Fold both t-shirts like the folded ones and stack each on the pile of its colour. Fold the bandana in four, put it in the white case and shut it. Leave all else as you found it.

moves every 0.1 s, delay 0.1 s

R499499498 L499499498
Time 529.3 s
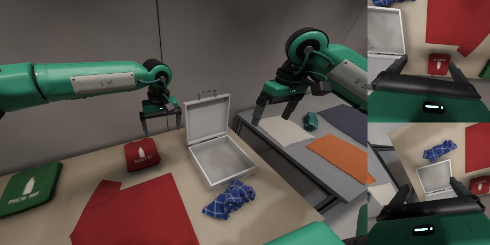C537 R571573341500600499404500472110e643558300 L481593352500600499404500472110e403530302 E483538

E510505
E535517
E569532
E598546
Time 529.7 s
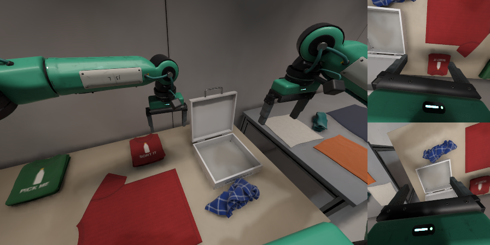C539 R579573336500600499402500479110e648557289 L490592353500600499402500479110e408529309 E487540

L499499499 E613553
E608551
E584540
hold
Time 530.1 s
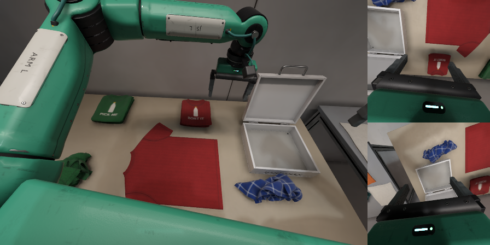C552 R618568292500600499403500524110e660553221 L546588347499600499403500524110e452525342 E513552

hold
hold
hold
hold
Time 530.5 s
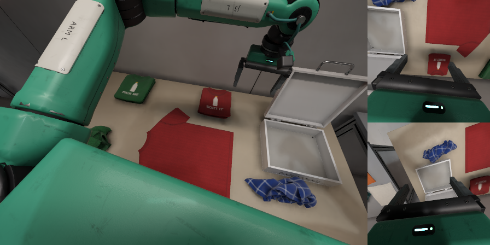C555 R624567278499600499406500535110e658552202 L559586341499600500406499535110e466524348 E520555

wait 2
B498501501
B489505504
B475511510
B461517515
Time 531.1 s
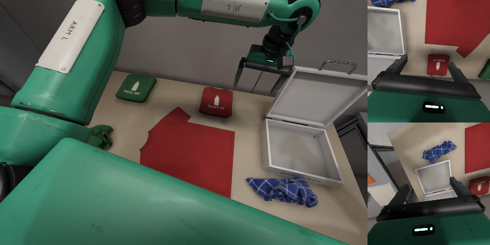C555 R624568278499600498406500535110e657552201 L559587340499600499406499535110e466523347 E520555

B452521519
B449523520
B451522519
B458518516
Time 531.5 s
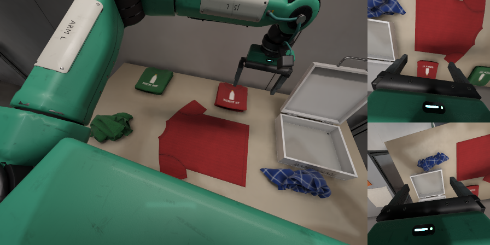C555 R624566278500600499406500535110e661552203 L559586341500600500406500535110e470523351 E520555

B470513512
B485507507
hold
hold
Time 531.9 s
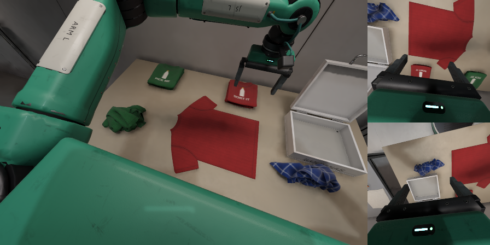C555 R625567279500600499406500535110e659552204 L560586342500600500406500535110e468524349 E520555

hold
hold
hold
hold
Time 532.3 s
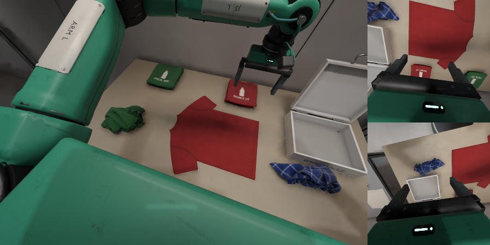C555 R624567278499600499406500535110e657552202 L559586341499600500406499535110e466524348 E520555

hold
R500500501
hold
hold
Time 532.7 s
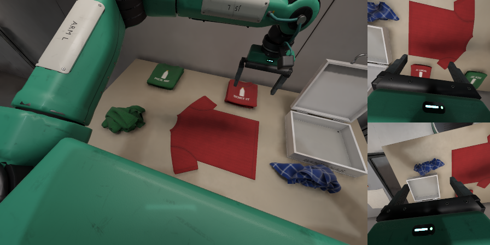C555 R624567279499600499406500535110e658552202 L559587341499600500406499535110e466524348 E520555

R495503507500504500500 L497501504500496500500
R492508517500508500497 L496504510500492500497
R488516528500513500500 L495509518500487500500
R486521535500516499497 L494512523500483499496
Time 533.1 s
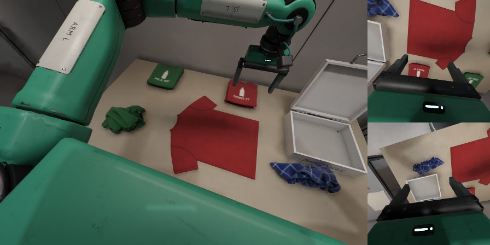C555 R623570284499600499409500543107e658552206 L559588344499600499404499528107e466524348 E520555

R485524538500518499500 L492515524500481499500
R485524537501518500495 L492517524501482500496
R486526535501518500500 L492518524501482500500
R487528535501518500495 L492518524500481500495
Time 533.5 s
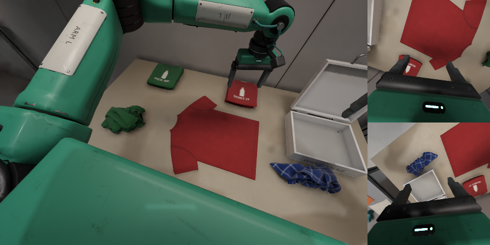C555 R617580299500600499424501565099e658554220 L557595354499600500400499501100e464528349 E520555

R487529535501519500500 L491520525500481499500
R487530535501519500495e494508530 L490522525501482499494
R487531534501518500500 L489524525501482500500
R487533532501518499493 L490525525500482500494
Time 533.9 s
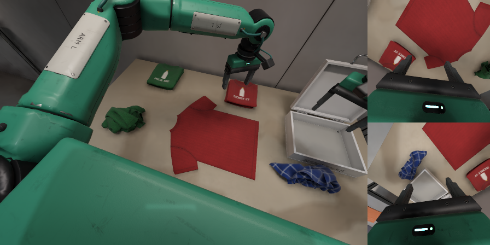C555 R613594314500600499444501583089e656559233 L553605365500600500403500474089e462533351 E520555

R488535532501518499500 L489526526500481500500
R489535532501518500493 L489526526501481499493
R489535531501519500500 L488528526501482499500
R490536530501519500493 L488529525500482500492
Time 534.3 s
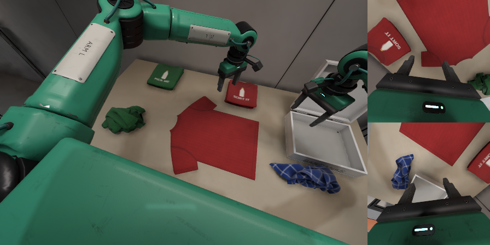C555 R608609328500600499468501595075e652564246 L549617376500600500414500448076e461539353 E520555

R490537530501518500500 L487529526500482500500e504517501
R490538529501518500493e485517526 L487531526500482500493
R490539528501518500500e484517525 L488531527501481500500
R491539528501519500491e482516526 L487532527501481500491
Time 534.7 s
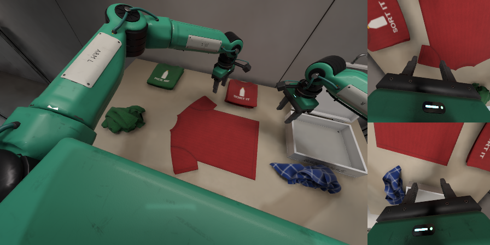C555 R604625341500600499495501600061e647571257 L545629388500600499431499427061e461546354 E520555

R492542527501518500500e481520524 L486534526501482499500
R493542525501518499492 L486535526500483499492
R494540521501516499500 L487534523500485500500
R495534517501513500496 L488530519501487500496
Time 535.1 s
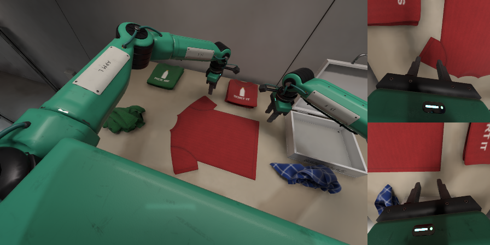C555 R601643352500600499522501598044e639579266 L540644399500600499453500412044e463556354 E520555

R497526512501510500500 L490523514501490500500
R497518508501507500500 L493515509501493500500
R498508504 L497507504
hold
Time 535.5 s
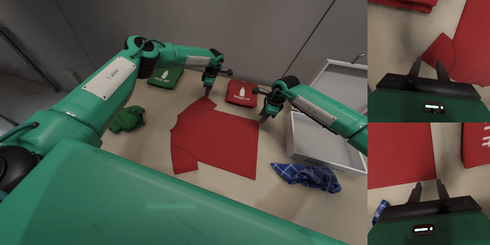C555 R600654357500600500535500594040e634584271 L537653405500600500465500406040e466564352 E520555

R500499499500500500500 L499499499500500500500
hold
R499499499
hold
hold
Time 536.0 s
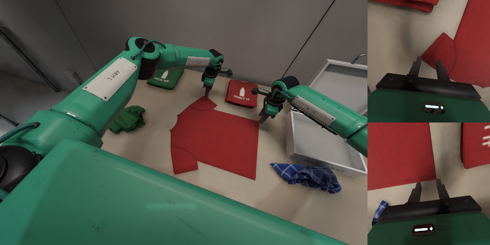C555 R600654358500600500535500594040e634585271 L537654405500600500465500406040e466565352 E520555

R499498498 L498498498
R498497498 L498497498
hold
hold
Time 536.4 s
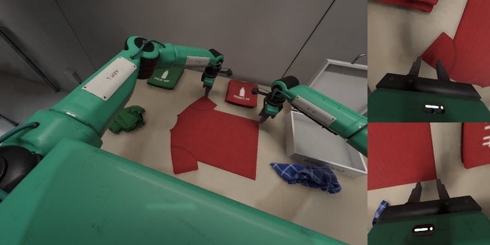C555 R600653357500600500535500594040e634585271 L536653405500600500465500406040e466565353 E520555

hold
R500503499 L498503498
R499507499 L496507498
R499512499 L495512499
R499514499 L495515499
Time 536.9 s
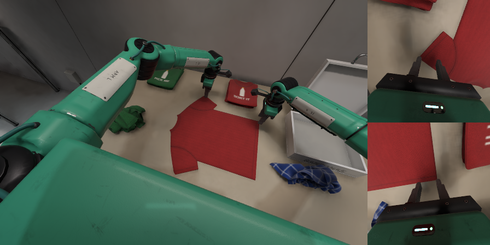C555 R600656357500600500535500594040e633585271 L536655405500600500465500406040e466565353 E520555

R499516499 L496517498
R500517499 L496517498
R500516499 L498515499
R499513499 L498513499
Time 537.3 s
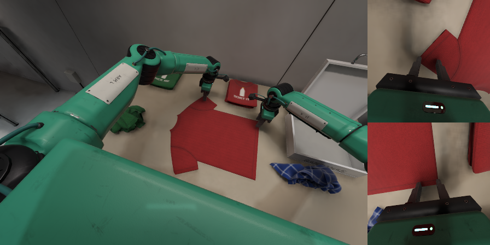C555 R600663357500600500535500594040e632589271 L534663405500600500465500406040e466570352 E520555

R499509499 L499510499
R499506499 L499506499
R499504499 L499504499
hold
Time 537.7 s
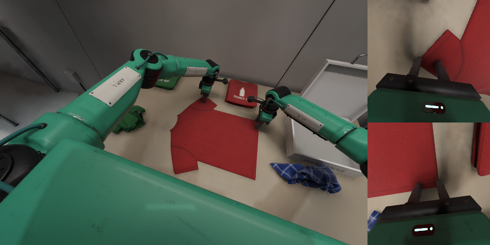C555 R600666358500600500535500594040e631590272 L535666406500600500465500406040e468573352 E520555

hold
R499503498500500500495 L498503498500500500496
R499502497501500500490 L498502497500500500490
R498502497 L498502496
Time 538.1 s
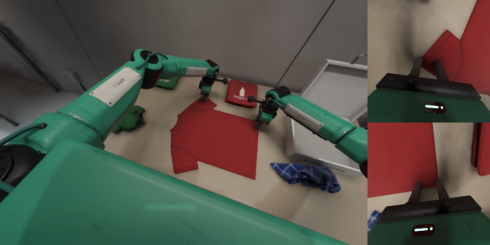C555 R600666357500600500535500594030e631590272 L535666406500600500465500406030e468573352 E520555

R498502497500500500495 L498502496500500500495
R498502496 L498502496
R499502496500500500496 L498502496500500500495
R499502496 L498502496
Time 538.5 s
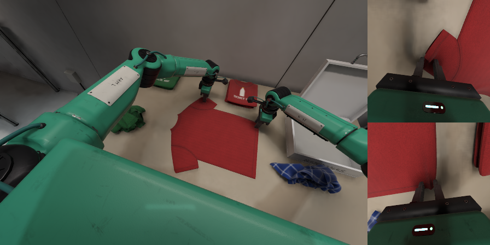C555 R599666356500600500535500594021e632590271 L534666404500600500465500406020e467573352 E520555

R499502496500500500495 L498502496500500500495
L498502496
R499502497500500500495 L498502496499500500495
R498502496 L498502496
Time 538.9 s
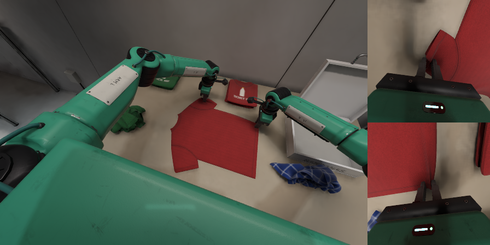C555 R599666356500600500535500594011e632590271 L534666404501600500465501406010e465572352 E520555

R498502496500500500497 L498502496500500500497
R498502496 L497502496
R499502496500500500495 L497502496
R499502496
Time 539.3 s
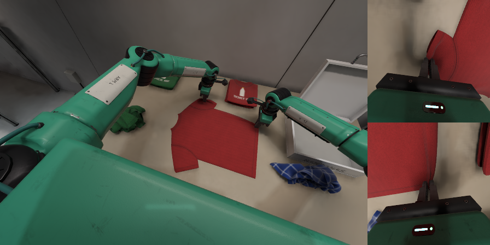C555 R599666355500600500535500594004e633591270 L534666403501600500465501406005e464571353 E520555

R499502496 L498502497
hold
hold
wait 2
R499500498501500499500 L498496497501500500500
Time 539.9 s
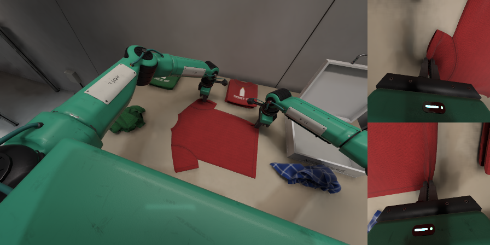C555 R599666354500600501535499594004e633591269 L533666402501600500465501406005e464571353 E520555

R499498498502500499500 L498489496502500500500
R499494498504500499500 L498479495504500499500
R499491497506501498500 L497472492506500498500
R498489496507501497500 L495470489507500497500
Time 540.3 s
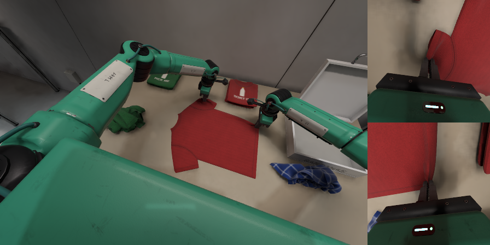C555 R598665353501600503534496594004e634590267 L533662401501600503465504406005e460567353 E520555

R497490496507500497500 L495472486506500497500e482471504
R498492496507500498500 L494475484506500498500e485474502
R498493495506500498500 L493478481506500498500e485476501
R498494494506500498500 L492481478506500498500e484479500
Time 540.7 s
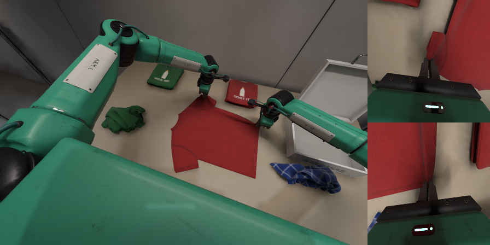C555 R598662352505599513535486593004e638589264 L531651396505599513465514407005e451554356 E520555

R497494494506500498500 L492482477505500498500
R497494493506500498500 L491485476505500498500
R497495493506500498500 L490488475505500498500
R497496493506500498500 L490490473505500498500
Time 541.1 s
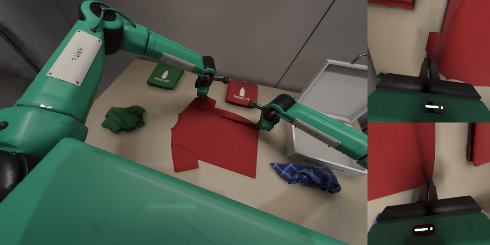C555 R597659350508597522534477591004e640588260 L527643387508597522466523409005e443544355 E520555

R497496493506500498500 L490492473506500498500
R498497493506500498500 L491495472506500498500
R497498493505500498500 L490498472505500498500e488502500
R497499493505500498500 L489501473505500498500e485512501
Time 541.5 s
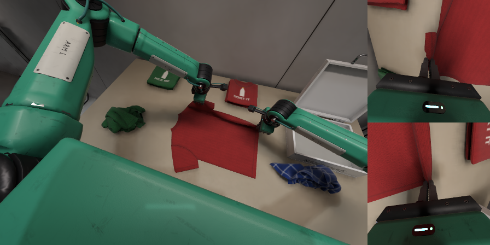C555 R596658347511595530533468589004e643589256 L524640375511595530467532411005e438539355 E520555

R497499493506500497500 L489503473505500498500
R497499493506500497500 L490504473506500498500
R497499493506500498500 L491506473506500498500
R498501493506500498500 L491509474506500498500
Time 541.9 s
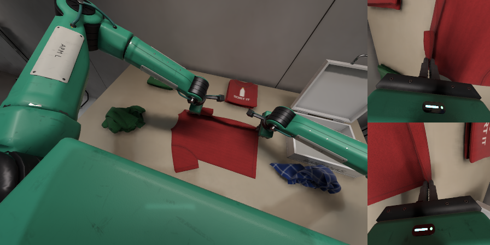C555 R595658345514592537532460586004e644590252 L519641364514592537468540414005e433542355 E520555

R498502493507500498500 L491512476506500498495
R497502494507500498500 L492515477506500498500e504516502
R497503495507500497500 L492518478506500498500e507518502
R498504495507500497500 L493521481507500498500
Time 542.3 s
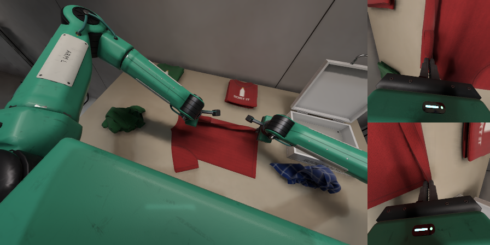C555 R594659342517587546531451582004e645592248 L516646354517587545470549418003e432548356 E520555

R499503496507500497500 L494522485507500497500
R499503497507500498500 L496522489507500497500
R498504498506500498500 L497520492506500498500
R498503498505500498500 L498516495505500499500
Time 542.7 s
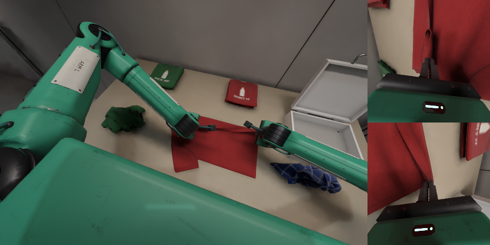C555 R594660341520582554529442577004e645594245 L513655348520582554472557423003e435558356 E520555

L498511498503500499500
R499500499 L499505499
hold
hold
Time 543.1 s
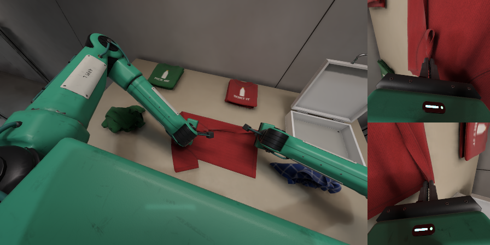C555 R594662340522579557528439574004e645596244 L513661347522579557472561426003e436564356 E520555

hold
hold
hold
L499500500501500500500
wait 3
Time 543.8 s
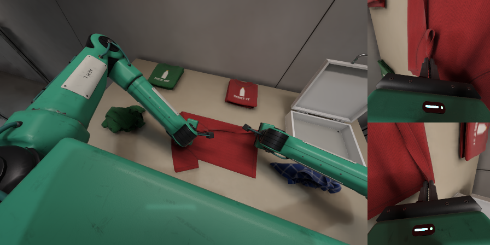C555 R594662340521579557528439574004e645596244 L513661347522579558472562426003e436564356 E520555

R499500498501500500500 L501502502
R499500496 L501503504
R498501494501499499500 L502504504e504500500
R498501494 L501503504500499500500
L501502503
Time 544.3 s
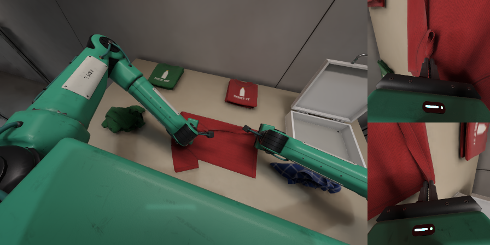C555 R593662339521578558527438574004e645596243 L513662348521579558472562426003e437565356 E520555

hold
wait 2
L499499499
hold
R499499499500500500510 L499499499500500500510
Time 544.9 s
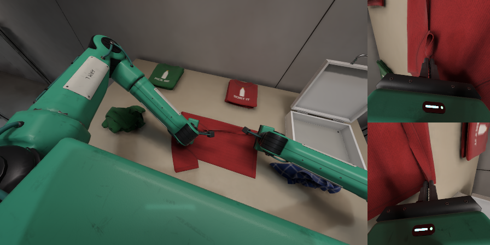C555 R593663339521578558527438574004e645597243 L514663349521579558473561426003e438565356 E520555

R499498499 L499498499
R498496497500500500516 L498496497500500499523
R496489489 L496490489
R492483479499500500505 L492483480499500501504
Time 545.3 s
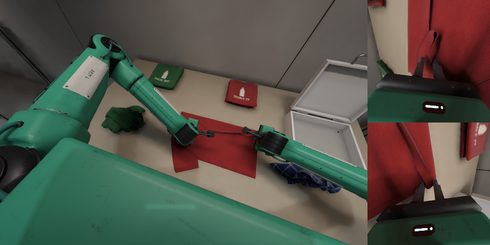C555 R593662338521578558527438574030e645596243 L514662349521579558473562426030e437565356 E520555

R490479472497500501500 L490479472497500501500e497488501
R488479469496500502503e507489493 L489479468496500501503e498488501
R489481469492500503500e507486496 L488481466493500503500e497488500
R489483470488500504500 L488483466489500504500e496487500
